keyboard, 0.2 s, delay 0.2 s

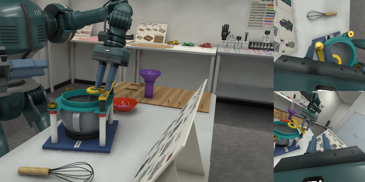R -216 132 579, 79 1 61, 44 -71 -55, 20. L -94 222 764, -21 92 -32, -84 0 54, 28. Base. Camera 439, 1 29 96, 100 -4 0

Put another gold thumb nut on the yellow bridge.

L> f4 x28
